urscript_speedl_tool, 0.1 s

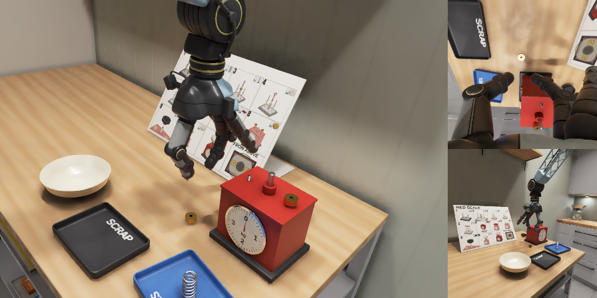R -12 365 592, 0 100 -1, 70 1 71, 33, tips 0 -29 176, 30 121 160, 0 27 178, -30 121 160. Camera 514, 5 49 87, 100 -9 0

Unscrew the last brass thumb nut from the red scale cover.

speedl(in_tool([-0.151, 0.060, -0.114, 0.00, 0.10, 0.73]), a=5)
rq_move(200)
set_thumb([0.000, 0.000, 0.000])
set_index([0.000, 0.000, 0.000])
set_middle([0.000, 0.000, 0.000])
set_ring([0.000, 0.024, -0.016])
